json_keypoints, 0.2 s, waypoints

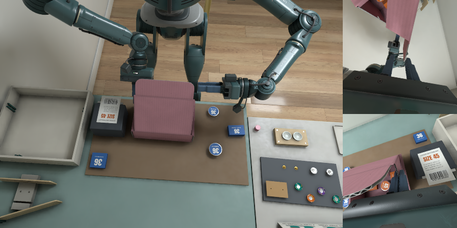R 468 -99 136, 69 -2 -73, -6 -100 -3, 2. L 442 128 214, -2 -100 -7, 74 -6 67, 30. Base. Camera 888 41 926, -43 -1 -90, -6 100 2
{"right": {"points": [386.0, -97.5, 223.5, 469.1, -88.4, 136.7, 467.9, -110.3, 136.0]}, "left": {"points": [444.3, 247.2, 223.2, 460.8, 126.0, 230.9, 423.6, 129.2, 197.7]}, "base": [0.0, 0.0, 0.000]}

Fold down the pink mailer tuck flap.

{"right": {"points": [387.0, -96.6, 222.8, 470.1, -89.2, 135.8, 468.8, -109.4, 135.3]}, "left": {"points": [448.7, 244.4, 217.3, 467.0, 124.1, 231.6, 428.2, 124.8, 200.1]}, "base": [-0.1, 0.0, 0.000]}
